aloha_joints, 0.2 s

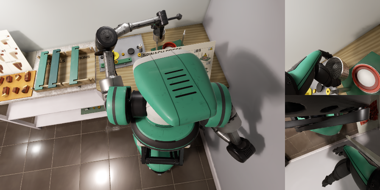R joints -41 34 -21 141 0 -110 1, 37 -255 725, -67 -58 -45, 40 23 -89, 96, tips 15 -12 123, 21 106 124, 4 106 125, -13 107 122, -28 104 102. L joints 126 15 -116 82 81 -70 83, 610 22 1027, 1 1 -100, -97 -24 -1, 77, tips 16 -3 125, 24 -97 127, 6 -95 125, -10 -43 56, -22 -42 51. Torso joints 235. Base. Camera -177 43 1778, 39 9 -91, 4 -100 -8
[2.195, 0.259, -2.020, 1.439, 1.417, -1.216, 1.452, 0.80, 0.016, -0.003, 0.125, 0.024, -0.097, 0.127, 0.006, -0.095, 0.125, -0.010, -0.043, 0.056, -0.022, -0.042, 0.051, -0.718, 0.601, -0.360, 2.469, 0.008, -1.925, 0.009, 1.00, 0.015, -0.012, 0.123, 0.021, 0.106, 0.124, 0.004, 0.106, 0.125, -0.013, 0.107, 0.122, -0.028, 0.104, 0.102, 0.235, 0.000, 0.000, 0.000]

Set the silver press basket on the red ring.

[2.182, 0.234, -1.993, 1.467, 1.415, -1.139, 1.364, 0.65, 0.015, -0.025, 0.124, 0.023, -0.092, 0.128, 0.006, -0.080, 0.124, -0.010, -0.044, 0.056, -0.021, -0.041, 0.051, -0.718, 0.601, -0.360, 2.467, 0.008, -1.924, 0.009, 1.00, 0.015, -0.012, 0.123, 0.021, 0.106, 0.124, 0.004, 0.106, 0.125, -0.013, 0.107, 0.122, -0.028, 0.104, 0.102, 0.235, 0.000, 0.000, 0.000]
